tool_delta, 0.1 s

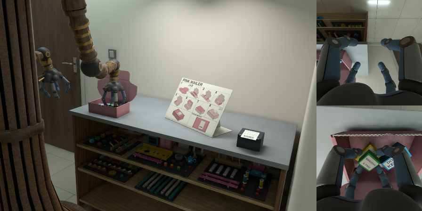R -286 569 1829, 0 100 0, -31 0 95, 62, tips 0 -41 179, 41 0 178, 0 41 179, -41 0 179. L -662 485 1797, 15 95 27, -94 22 -24, 98, tips 0 59 179, 59 0 179, 0 -59 179, -59 0 179. Base. Camera 1447, 1 29 96, 100 -4 0

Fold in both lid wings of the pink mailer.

R500499484500500500501t500500500i500500500m500500500r500500500 L474475496497503509491t500493500i494500500m500507500r506500500 B500500500
